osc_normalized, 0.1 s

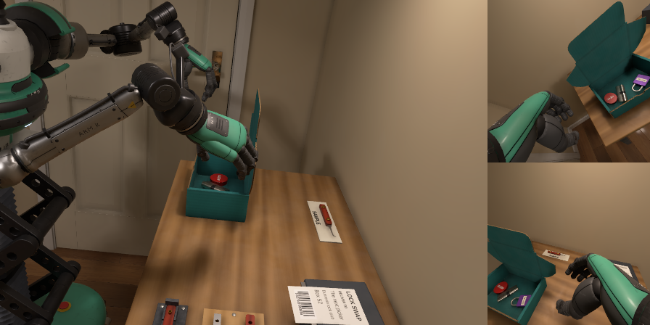R 570 -220 216, 1 54 -84, 100 0 2, 51, tips 15 14 125, 21 80 126, 4 80 126, -13 80 122, -28 82 109. L 477 188 205, 1 0 -100, -100 0 -1, 29, tips 15 -25 125, 21 -69 125, 4 -69 125, -12 -70 122, -27 -72 110. Base. Camera 569 -893 532, 5 90 -43, 99 0 12

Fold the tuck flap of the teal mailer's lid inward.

[0.000, 0.000, 0.000, 0.000, 0.000, 0.000, -0.07, 0.000, 0.000, 0.000, 0.000, 0.000, 0.000, 0.000, 0.000, 0.000, 0.000, 0.000, 0.000, 0.000, 0.000, 0.000, 0.000, 0.000, 0.000, 0.000, 0.000, 0.000, 0.39, 0.000, 0.000, 0.000, 0.000, 0.000, 0.000, 0.000, 0.000, 0.000, 0.000, 0.000, 0.000, 0.000, 0.000, 0.000, 0.006, 0.001, 0.000]
